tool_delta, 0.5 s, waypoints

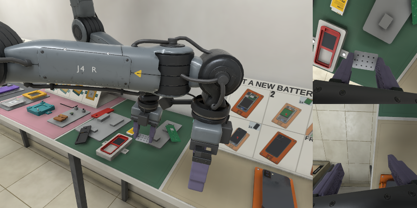R 107 290 313, -1 100 0, 26 0 97, 94. L -22 396 566, -8 99 9, 96 10 -25, 47. Base. Camera 470, 2 43 90, 100 -6 0

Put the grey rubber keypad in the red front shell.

R500500500 L483445505491496596496 B500500500
